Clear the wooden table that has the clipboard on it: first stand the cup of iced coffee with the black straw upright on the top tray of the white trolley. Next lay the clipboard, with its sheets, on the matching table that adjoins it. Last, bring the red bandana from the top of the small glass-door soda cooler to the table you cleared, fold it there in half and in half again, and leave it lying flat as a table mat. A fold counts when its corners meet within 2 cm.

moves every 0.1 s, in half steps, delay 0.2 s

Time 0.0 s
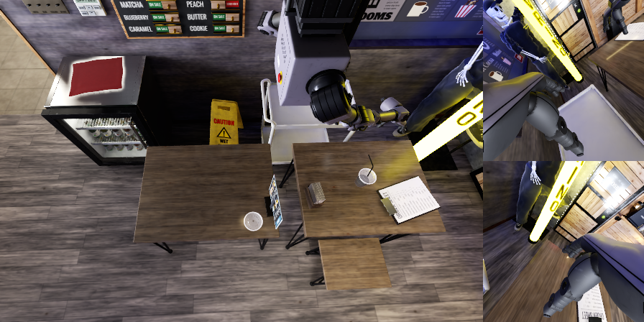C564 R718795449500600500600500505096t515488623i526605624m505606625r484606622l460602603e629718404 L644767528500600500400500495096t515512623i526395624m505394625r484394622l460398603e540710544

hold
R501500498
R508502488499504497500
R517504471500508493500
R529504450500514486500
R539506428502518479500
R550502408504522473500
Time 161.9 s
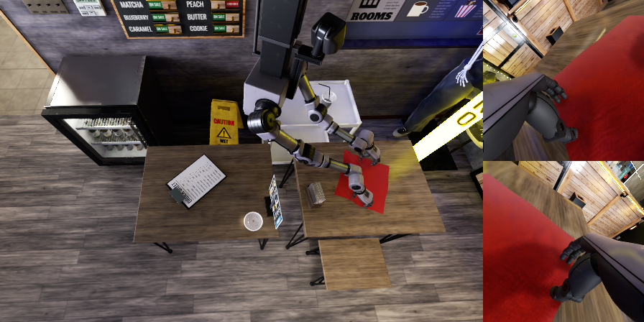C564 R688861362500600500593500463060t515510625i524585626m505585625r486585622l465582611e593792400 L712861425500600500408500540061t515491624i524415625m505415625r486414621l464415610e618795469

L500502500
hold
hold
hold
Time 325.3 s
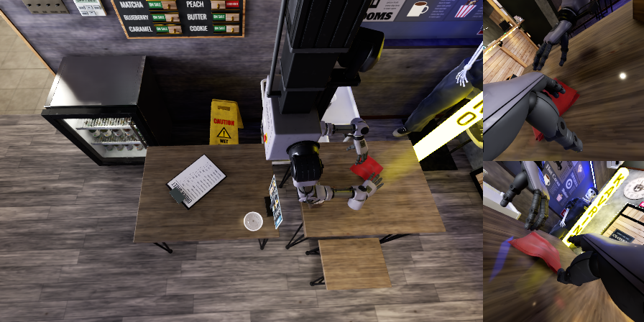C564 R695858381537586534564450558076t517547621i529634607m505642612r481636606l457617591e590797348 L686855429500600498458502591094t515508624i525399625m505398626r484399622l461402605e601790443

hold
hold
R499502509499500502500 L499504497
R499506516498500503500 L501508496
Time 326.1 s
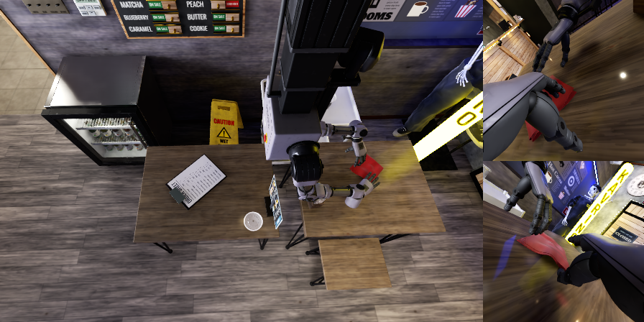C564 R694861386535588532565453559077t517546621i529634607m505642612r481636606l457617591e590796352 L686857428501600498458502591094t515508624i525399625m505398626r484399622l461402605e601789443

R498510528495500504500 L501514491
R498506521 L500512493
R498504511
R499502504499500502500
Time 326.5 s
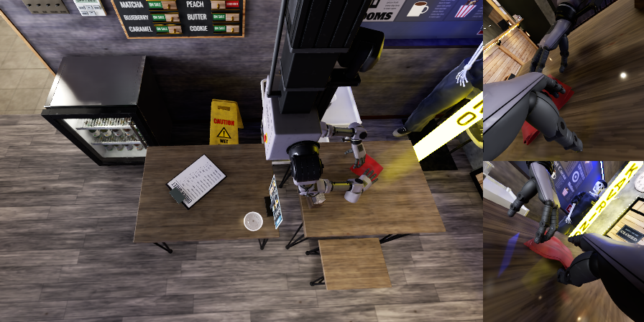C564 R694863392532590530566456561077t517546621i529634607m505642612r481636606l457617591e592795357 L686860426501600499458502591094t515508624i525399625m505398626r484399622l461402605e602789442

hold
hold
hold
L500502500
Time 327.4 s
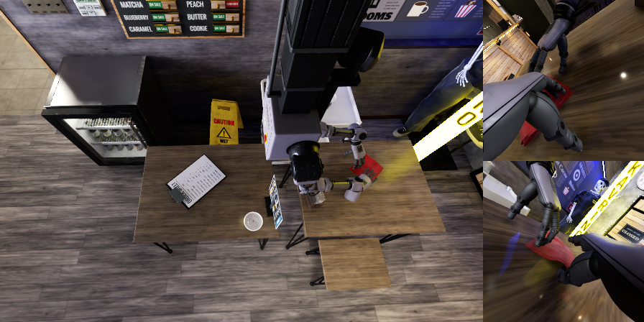C564 R694863392532590529566457561077t517546621i529634607m505642612r481636606l457617591e592795357 L686861426501600498458502591094t515508624i525399625m505398625r484399622l461402605e603789442

hold
L499504502
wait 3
R502500501
R504502505
R507502507501500498500 L500506500
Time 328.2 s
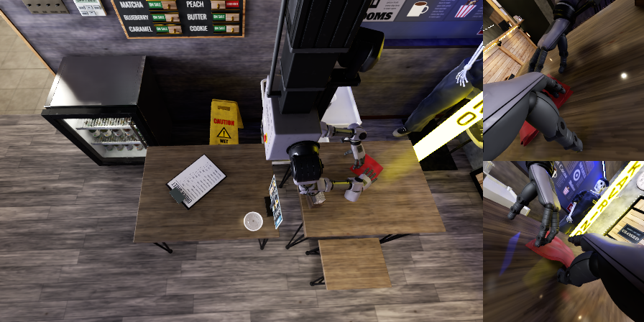C564 R694863392532590529566457561077t517546621i529634607m505642612r481636606l457617591e592795357 L686862426501600498459503591094t515508624i525399625m505398625r484399622l461402605e603789443

R509502508 Li500499500
R509502508
R509502508 L497504501
R509502508
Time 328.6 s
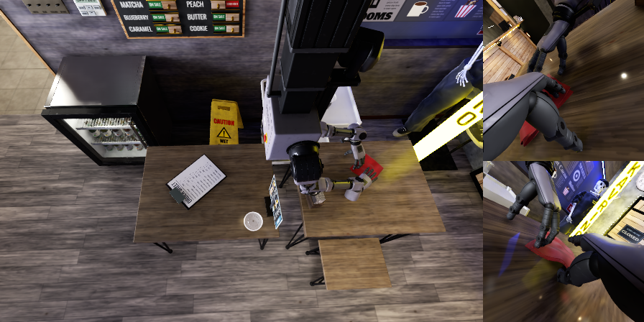C564 R696863394532590530566456561077t517546621i529634607m505642612r481636606l457617591e594794358 L686862426502600498459503591095t515508624i525399625m505398625r484399622l461402605e603789443

R509500508t500502499 Lm500501500
R509500508t499496500
R507500507t500501499
R507500507
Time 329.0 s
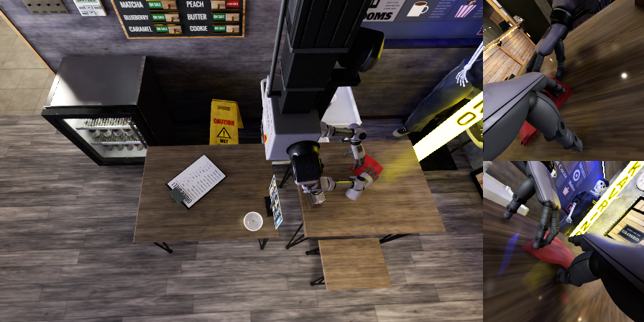C564 R697864395532590530566456561076t517547620i529634607m505642612r481636606l457617591e597793359 L686862426502600498458503591095t515508624i526398625m505398625r484399622l461402605e603789443

R508498510t501503499 Li500501500m500501501
R508498510
R509496508
R507496507 L497506501
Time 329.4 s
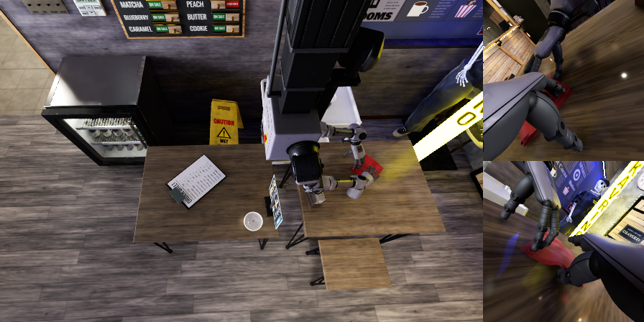C564 R699863397532590530566456561075t517548619i529634607m505642612r481636606l457617591e599792359 L686862426502600498458503591095t515508624i525399625m505398625r484399622l461402605e603789443

R507496507 Lm500501501
R506496506
R505496503
R503498502
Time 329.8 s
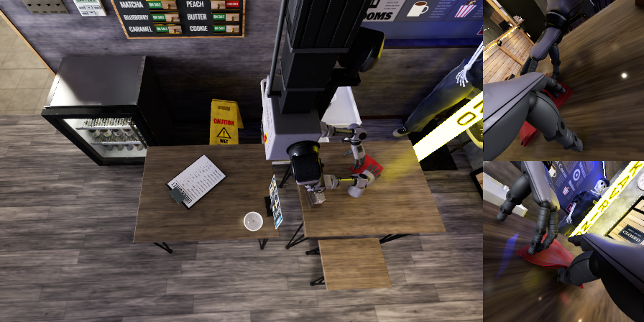C564 R701863399532590530566456561075t517548619i529634607m505642612r481636606l457617591e600791360 L686862426502600498458503591094t515508624i525399625m505398625r484399622l461402605e603789443

hold
hold
R498496499
R500492500
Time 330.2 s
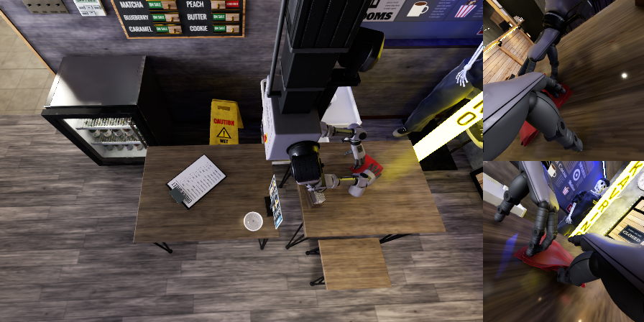C564 R701862399532590530566456561075t517548619i529634607m505642612r481636606l457617591e601791360 L686862426502600498458503591094t515508624i525399625m505399625r484399622l461402605e603789443

R502488501 Lm500501500
R506486502
R508486503
R511486505
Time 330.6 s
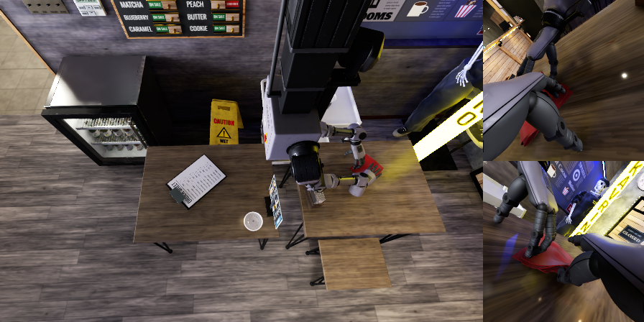C564 R702860399532590530566456561075t517548619i529634607m505642612r481636606l457617591e600791361 L686862426502600498458503591094t515508624i525399625m505399625r484399622l461402605e603789443

R510488507
R507492504
R503496502
hold
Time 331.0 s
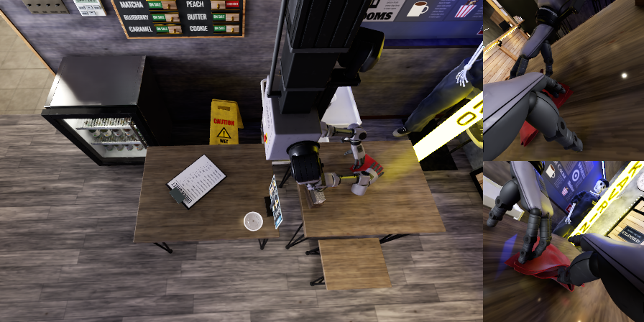C564 R704858400532590530566456561075t517548619i529634607m505642612r481636606l457617591e601790362 L686862426502600498458503591094t515508624i525399625m505398625r484399622l461402605e603789443

Lm500502501
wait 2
R504500501
R509500501
R516500501
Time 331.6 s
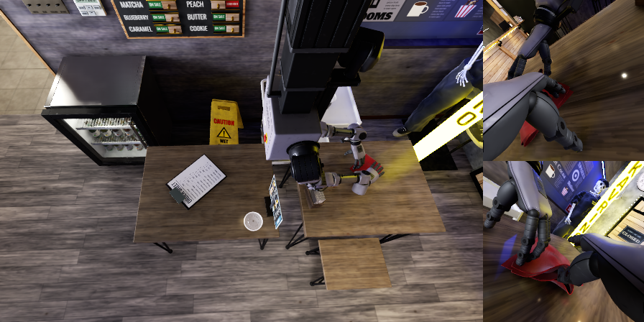C564 R704857400532590530566456561075t517548619i529634607m505642612r481636606l457617591e602790362 L686862426502600498458503591094t515508624i525399625m505399625r484399622l461402605e603789443

R519502501
R517508497 Li500500501
R512512493
R504516491
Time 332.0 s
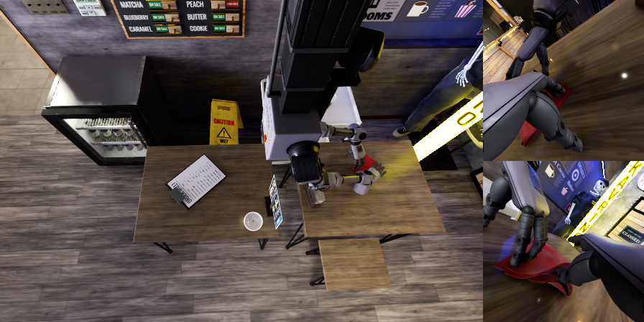C564 R708858400533590530566456561075t517548619i529634607m505642612r481636606l457617591e607788361 L686862426502600498458503591094t515508624i525399625m505399625r484399622l461402605e603789443

R499516487
R496516485 Li500499500
R495514482
R496510481
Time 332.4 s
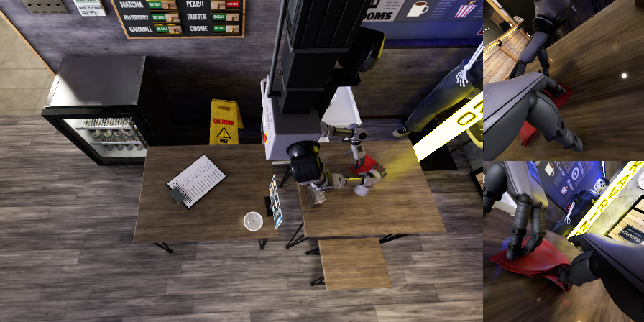C564 R708861398532590530566456561075t517548619i529634607m505642612r481636606l457617591e609787359 L686862426502600498458503591094t515508624i525399626m505399625r484399622l461402605e603789443

R496510481
R496508481
R497506479
R497504476 Lm500502501
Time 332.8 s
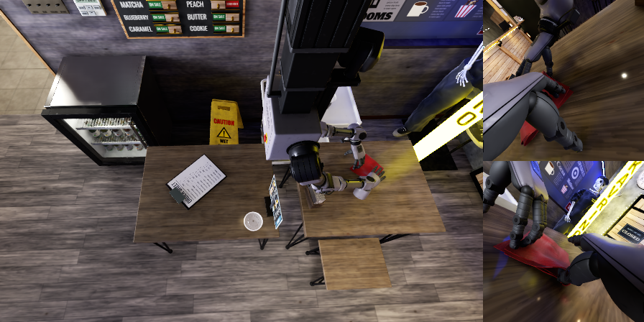C564 R708863395532590530566456561074t518549619i529634607m505642612r481636606l457617591e609788356 L686862426502600498458503591094t515508624i525399626m505398625r484399622l461402605e603789443

R498502477 Li500500499
R498502482 Li500500499
R497502486 Li500499499
R498502492 L497506501i500497498
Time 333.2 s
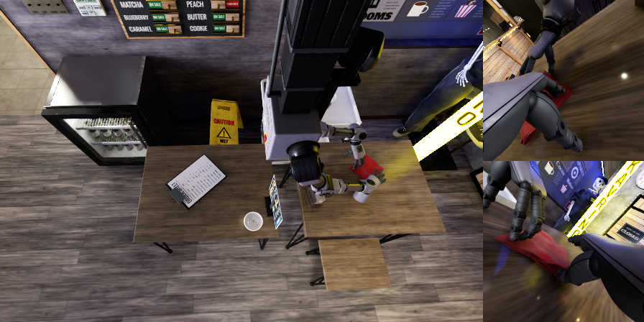C564 R707863390533590530566456561073t518550619i529634607m505642612r481636606l457617591e609789354 L686862426502600497458503591094t515508624i525400626m505399626r484399622l461402605e603789443

Li500496497
Li501495496
Li501496496
L497504501i500499500m500501500
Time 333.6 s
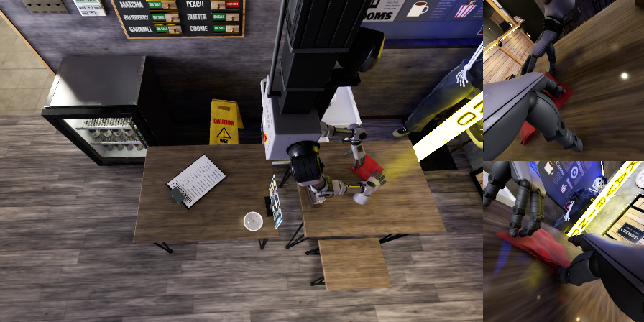C564 R707864389532590530566456561074t518549619i529634607m505642612r481636606l457617591e609789353 L686862426502600497458503591094t515508624i525399625m505399626r484399622l461402605e603789443

Li500503502
L497506501
Li500502501
Li500500501
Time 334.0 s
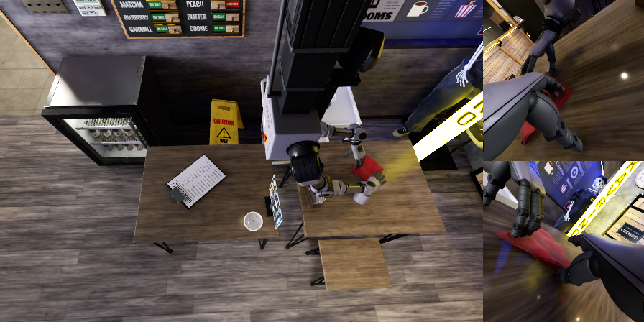C564 R707864389532590530566456561074t518549619i529634607m505642612r481636606l457617591e609789353 L686862426502600498458503591095t515508624i526398624m505399625r484399622l461402605e603789442

R498500499
R497500493
R496500488 Lm500501501
R493500481499500502500
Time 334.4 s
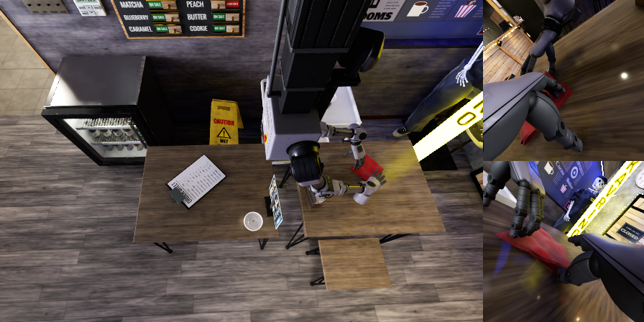C564 R707864389532590530566456561074t518549619i529634607m505642612r481636606l457617591e608789353 L686862426502600498458503591094t515508624i525399626m505399625r484399622l461402605e603789442

R493500478
R491500477
R492498476
R494496469
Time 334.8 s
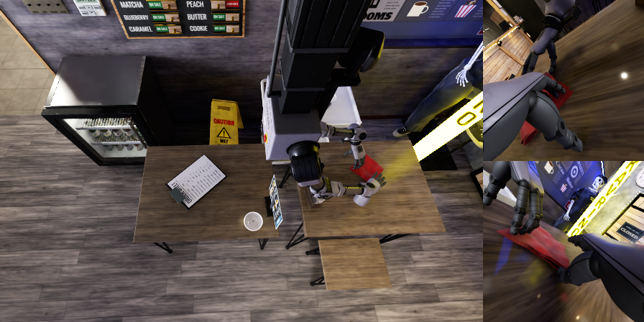C564 R706864385532590529566457561074t518549619i529634607m505642612r481636606l457617591e606790351 L686862426502600498458503591094t515508624i525399626m505399625r484399622l461402605e603789443

R495492461
R494490452
R495488451
R496488459
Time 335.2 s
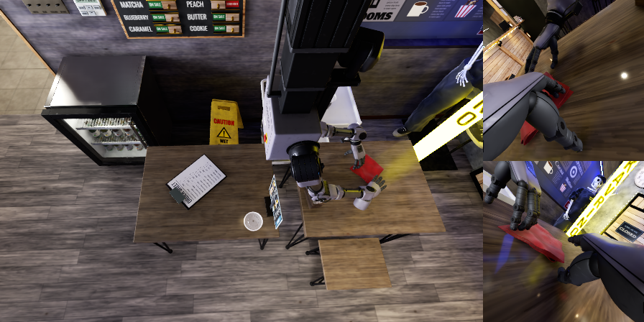C564 R705862378532590529566457561074t518549619i529634607m505642612r481636606l457617591e603792346 L686862426502600498458503591094t515508624i525399626m505399626r484399622l461402605e603789443

R499492470
hold
hold
R500500500
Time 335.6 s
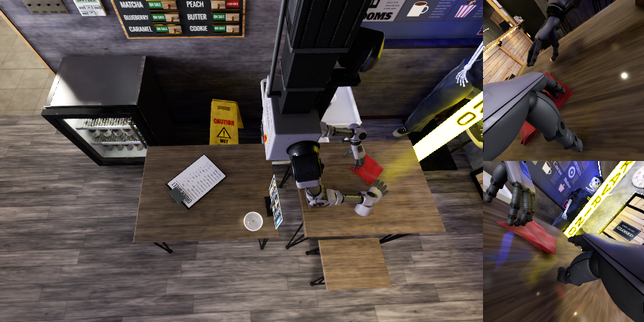C564 R704860371532590529566457561074t518549619i529634607m505642612r481636606l457617591e601793342 L686862426502600498458503591094t515508624i525399626m505399626r484399622l461402605e603789443

Li500500499
L497504501m500501500
L497500501
L497494501i500499500
L498484503i500500501
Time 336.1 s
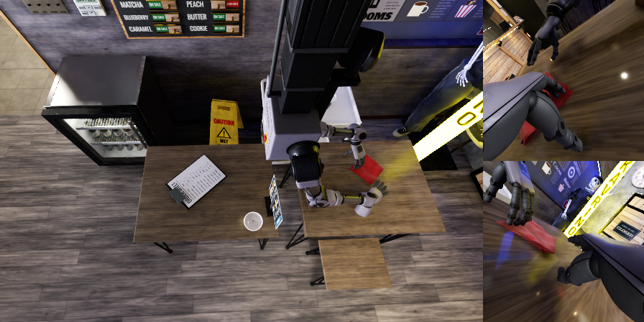C564 R704860370532590529566457561074t518549619i529634607m505642612r481636606l457617591e601793342 L686862426502600498458503591094t515508624i525399625m505399625r484399622l461402605e603789442

L497472508
L493460514m500499500
L491454520
L491460520
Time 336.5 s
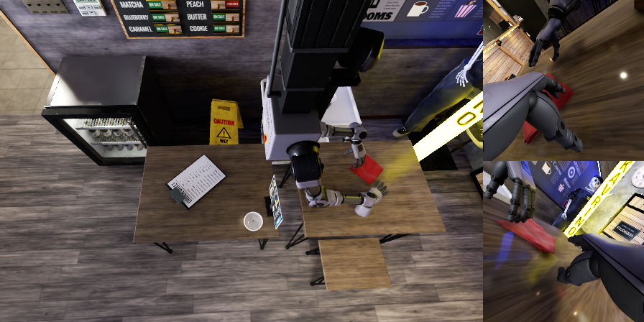C564 R704860370532590529566457561074t518549619i529634607m505642612r481636606l457617591e601793342 L686858427501600498458502591094t515508624i525399626m505399625r484399622l461402605e600790442

L493470514
hold
L499496502
hold
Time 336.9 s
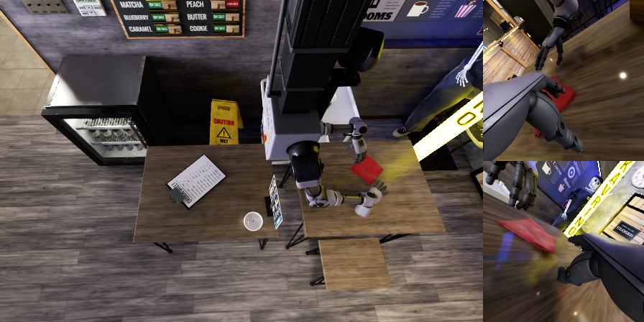C564 R704860370532590529566457561074t518549619i529634607m505642612r481636606l457617591e601793342 L684850430501600499458502591094t515508624i525399626m505399625r484399622l461402605e598791443

hold
hold
R498480496t498487504i499489508m500485509r502485510l501495505 L500480500t500501500i500499500m500499500r500499500
R494456494t498454506i496461518m500456514r504459516l505477516 L502458501t500504499i500496499m500496500r500495500l499496498
R492432487500502500500t498451504i496467515m500464511r503471512l505480514 L502434508t500504499i500496499m500495500
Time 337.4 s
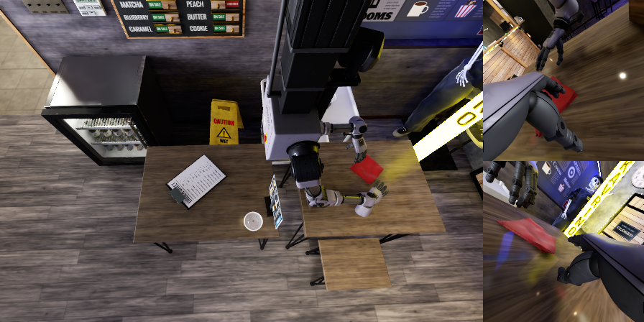C564 R704860370532590529566457561074t518548619i529633608m505642612r481635606l457617591e601793342 L684850431501600498458502591094t515508624i525399626m505399625r484399622l461402605e598791443

R492418480499506502500t499460500i498483507m500481504r502484505l502489507 L502422518496496499500
R493402471496516507500t500479498i500501501m500499500r500502501l500502499 L504416537492490497500
R495396465493524510500t500488498i501506499m500503499r500504501l499505498 L504418551487486494500
R496394463492528512500m500503500 L505422561486484493500
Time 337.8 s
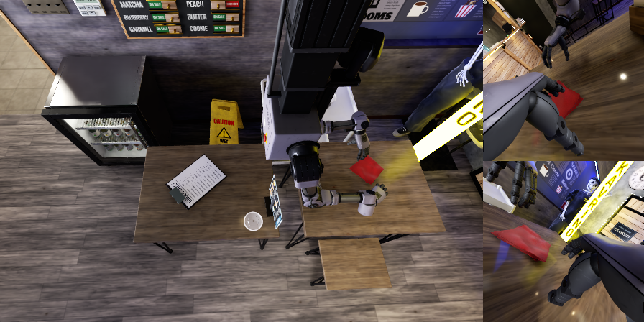C564 R702845367532591528569458559090t515497625i525601625m505604626r484602621l461598605e592796342 L684836433502600497457504590096t515512623i526395625m505394626r484394622l460398603e597792446

R499396463492528512500m500502500r500501500 L505424564486482493500
R501414467493524510500t500498500 L507436553489484495500
R501434474496518507500 L505450539491488496500
R500464486498510503500 L503474521
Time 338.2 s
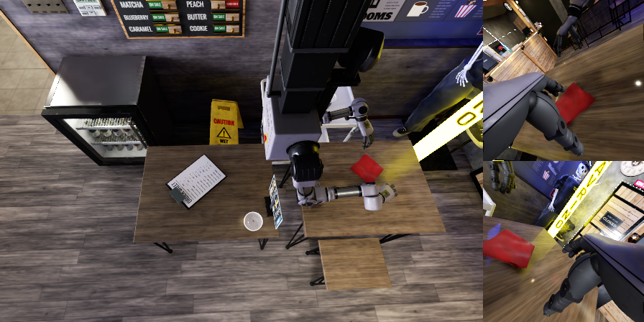C564 R701824359529594517582466547096t515488623i526606624m505607625r484606622l460602603e590797345 L686820445508599488447514584096t515512623i526395625m505394626r484394622l460398603e595793460

hold
hold
hold
R500500500
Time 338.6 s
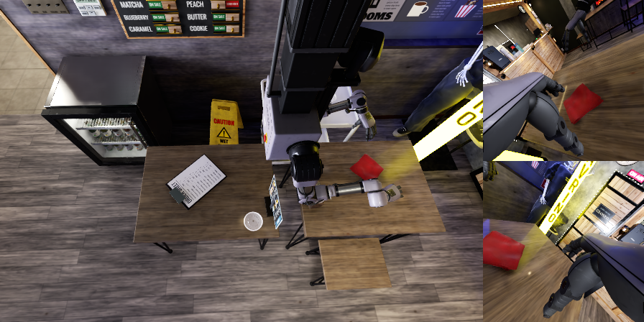C564 R701818356528595514585469542096t515487623i526606624m505607625r484606622l460602603e590797346 L686815449509599485444517581096t515512623i526395625m505394626r484394622l460398603e594793463

hold
hold
L502500501
hold
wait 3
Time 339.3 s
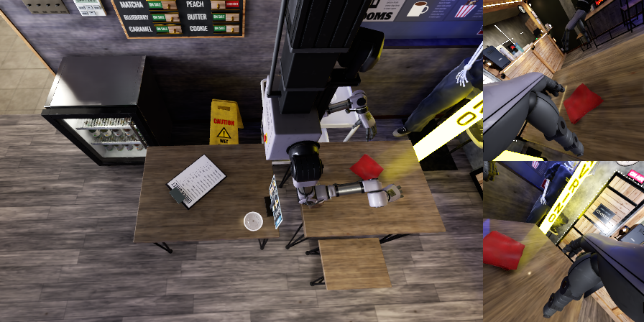C564 R701818356528595514585469542096t515487623i526606624m505607625r484606622l460602603e590797346 L687815449509599486444517581096t515512623i526395625m505394626r484394622l460398603e595793464

hold
hold
hold
hold
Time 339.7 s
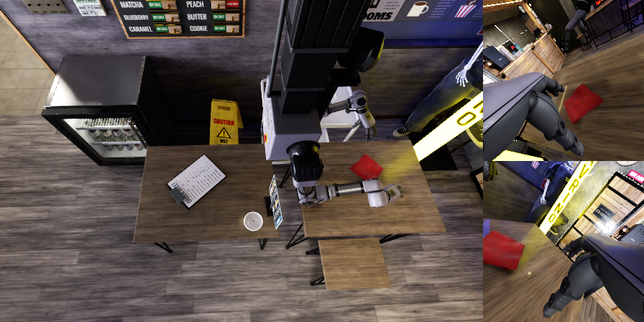C564 R701818356528595514585469542096t515487623i526606624m505607625r484606622l460602603e590797346 L687815449509599486444517581096t515512623i526395625m505394626r484394622l460398603e595793464

hold
hold
hold
hold
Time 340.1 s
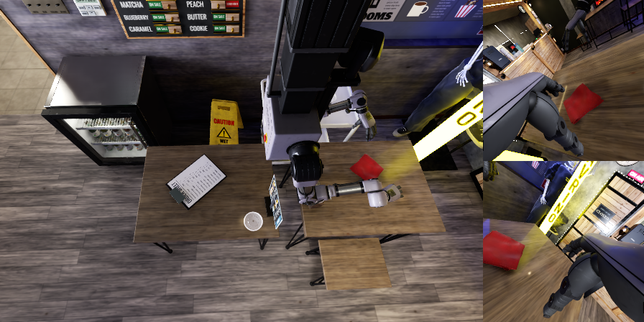C564 R701818356528595514585469542096t515487623i526606624m505607625r484606622l460602603e590797346 L687815449509599486444517581096t515512623i526395625m505394626r484394622l460398603e595793464

done
